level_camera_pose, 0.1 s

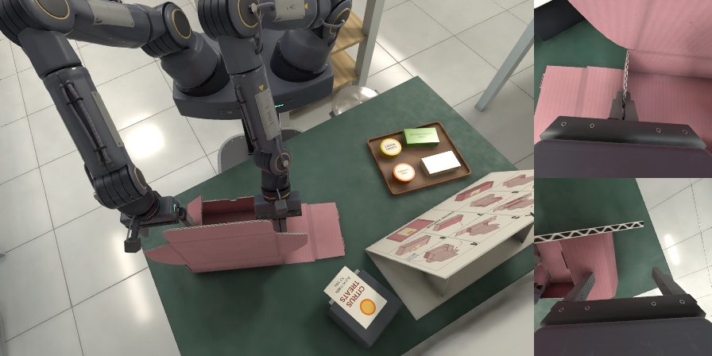R -299 764 292, 5 100 0, -100 5 -8, 104. L -35 861 297, 4 83 -56, -100 0 -8, 3. Base. Camera 886, -7 87 48, 100 8 0
R425691323505600500400505492104 L491715324504583444400500492003 B500500500

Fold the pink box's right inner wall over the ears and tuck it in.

R430697324500600500400500492104 L491715324505582444400500492000
